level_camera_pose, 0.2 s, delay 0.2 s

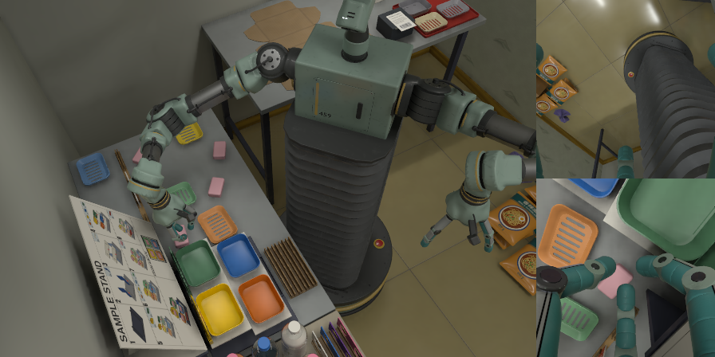R -295 1247 707, 25 97 -4, -85 19 -50, 22, tips 0 -19 147, 17 10 146, -16 10 146. L 401 1040 577, 1 100 0, -92 1 -40, 142, tips 0 82 147, 71 -41 147, -71 -41 147. Base. Camera 1419, -3 82 58, 100 4 0
R426812427525597496415519450022t500500500i500500500m500500500 L600760394501600500408501460142t500500500i500500500m500500500 B500500500

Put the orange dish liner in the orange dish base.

R428836445525596510418527450022
